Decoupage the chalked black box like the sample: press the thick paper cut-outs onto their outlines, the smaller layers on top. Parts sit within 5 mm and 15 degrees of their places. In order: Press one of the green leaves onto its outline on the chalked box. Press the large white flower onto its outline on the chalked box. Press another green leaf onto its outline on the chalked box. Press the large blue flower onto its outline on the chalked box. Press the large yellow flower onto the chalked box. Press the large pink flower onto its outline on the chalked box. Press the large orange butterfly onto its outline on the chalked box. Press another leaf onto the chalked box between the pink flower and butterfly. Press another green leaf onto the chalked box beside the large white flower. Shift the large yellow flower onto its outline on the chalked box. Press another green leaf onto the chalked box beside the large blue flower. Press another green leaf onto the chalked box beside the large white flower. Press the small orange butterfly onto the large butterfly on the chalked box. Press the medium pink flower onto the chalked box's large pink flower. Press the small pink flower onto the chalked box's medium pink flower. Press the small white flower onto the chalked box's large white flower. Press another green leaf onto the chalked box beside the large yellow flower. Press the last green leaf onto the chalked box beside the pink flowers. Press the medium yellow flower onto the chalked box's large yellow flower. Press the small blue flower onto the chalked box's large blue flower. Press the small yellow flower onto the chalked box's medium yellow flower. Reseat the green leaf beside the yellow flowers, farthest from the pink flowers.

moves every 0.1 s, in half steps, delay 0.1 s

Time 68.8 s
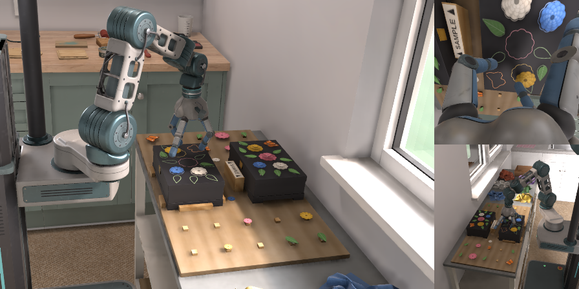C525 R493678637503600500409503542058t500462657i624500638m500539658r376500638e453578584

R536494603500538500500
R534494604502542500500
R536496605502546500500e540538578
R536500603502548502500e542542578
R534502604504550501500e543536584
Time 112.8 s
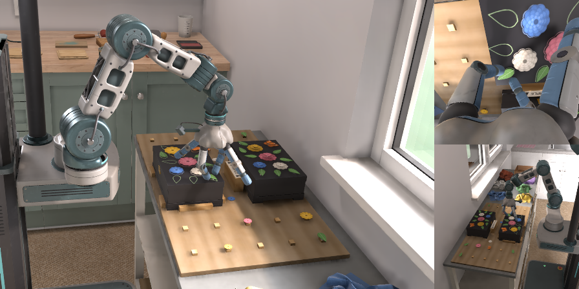C525 R509683596500600500557500582021t500481657i624500638m500521657r376500638e453581571

R498494498
R497488496
R494488487498500502500
R490492479496500503500
R488498480496500503500
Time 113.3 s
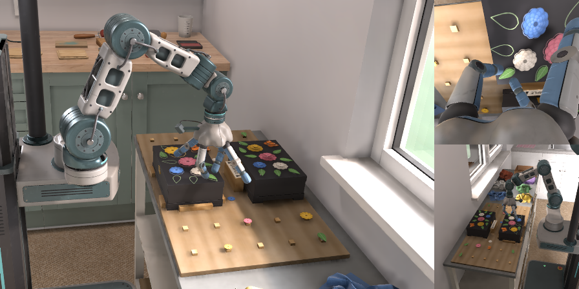C525 R509681595500600500557501582024t500478657i624500638m500522657r376500638e452580570

R491504485
R496510490498500502500
R497514496
hold
hold
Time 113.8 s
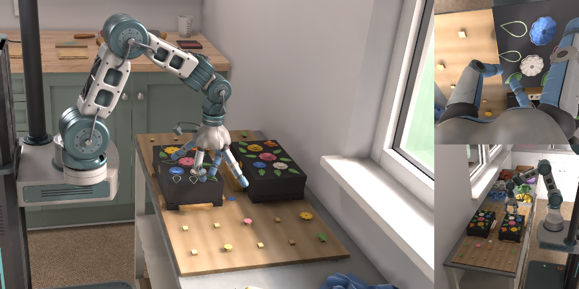C525 R507682592498600498557503582024t500478657i624500638m500521657r376500638e451580569

hold
R496488503m500502501
R491472510500498500500t500494500m500509501
R476468539500490500500t500485500m500517500
R457476568500482500500m500514500
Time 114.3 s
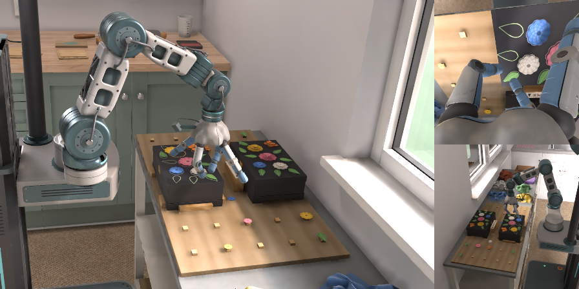C525 R505679593498600498556503583031t500475657i624500638m500525658r376500638e449579569

R443486593502474500500
R434490604504466499500
R431492607504462499500
R433492607502464500500
R439494594502472500500
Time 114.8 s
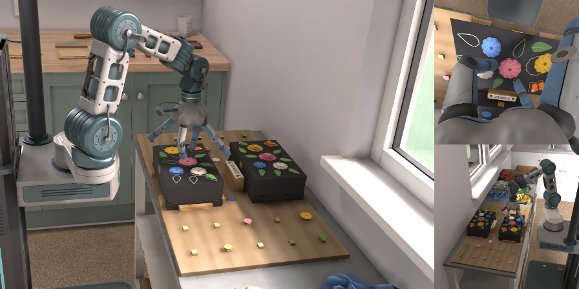C525 R489675619500600499530501595054t500463657i624500638m500537657r376500638e445577573

R450494577502480500500
R465496555502488502500e500506522
R476500537502494502500
R487502520
R496502511
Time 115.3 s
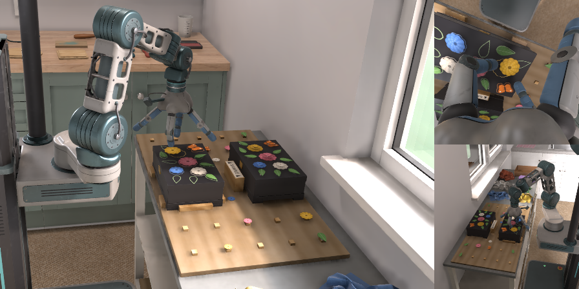C525 R479674635500600500517500599055t500463657i624500638m500537657r376500638e445578579

R499502504
hold
hold
hold
R500524500500496500500
R500548500500494500500
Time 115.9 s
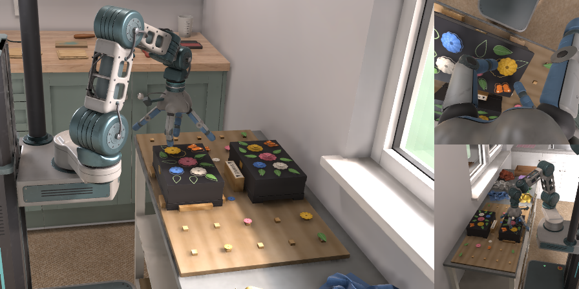C525 R478675636500600500517500599055t500463657i624500638m500537657r376500638e445578580

R500546500
R500530500
R500514498500500500500
hold
hold
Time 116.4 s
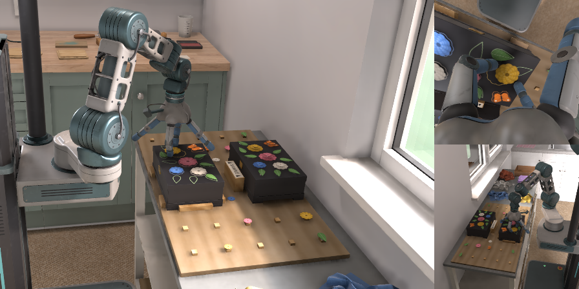C525 R478683636500600500514500599055t500463657i624500638m500537657r376500638e448579584

Rt500504500m500495500
hold
Rt500504500
Rt500504500m500495500
Rt500504500m500495500
Rt500504500m500498500
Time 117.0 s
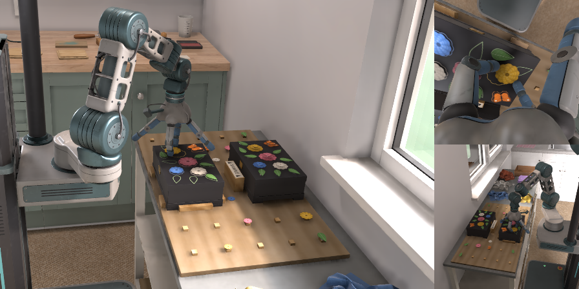C525 R478683636500600500514500599046t500468657i624500638m500533658r376500638e448579584

Rt500504500m500501500
Rt500501499m500495498
R500504500t500503498i498500502m500490496r503500502
Ri495500504m500490497r505500505
Rt500503499i494500506r507500506
Rt500503500i493500506r507500505
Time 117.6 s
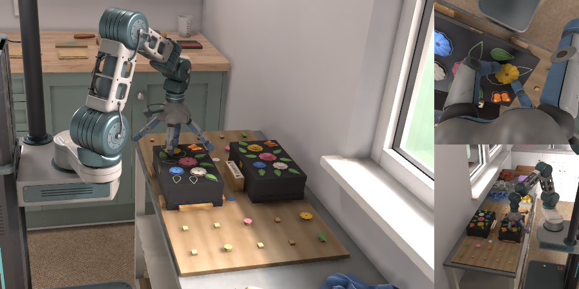C525 R478683636500600500514500599035t500472656i621500641m500526655r379500641e448579584

Rt500504499i493500505m500495499r507500505
Ri493500505r507500505
Ri494500505m500494498r507500505
R502494498498498500500i493500505r507500505
R505480495498494500500i493500505r507500505
